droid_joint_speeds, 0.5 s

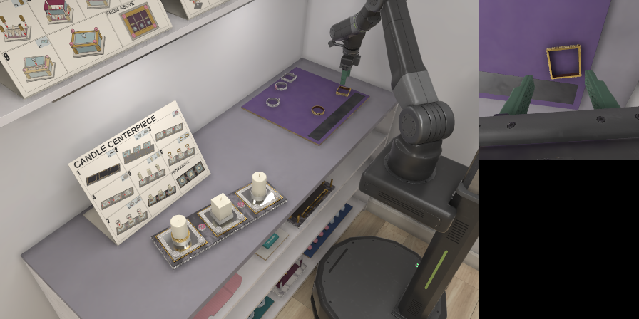R joints 36 61 65 0 54 -50, 521 -409 92, 0 1 -100, 24 -97 -1, 66. Torso joints 537. Base. Camera -153 1124 1107, 47 -56 -68, -77 -64 -1

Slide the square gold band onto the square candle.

[0.03, 0.13, -0.06, -0.01, -0.06, -0.03, 0.40, 0.000, 0.000, 0.000, 0.000]
